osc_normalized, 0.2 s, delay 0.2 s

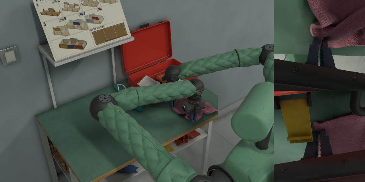R 742 -164 815, 0 0 -100, 15 -99 0, 6. L 579 -173 815, 0 0 -100, -18 -98 0, 6. Camera -408 791 1978, 69 -43 -58, -55 -83 -3

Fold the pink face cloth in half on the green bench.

[0.006, 0.000, 0.133, 0.000, 0.003, -0.041, 0.87, -0.015, 0.014, 0.126, -0.007, 0.000, 0.062, 0.87]
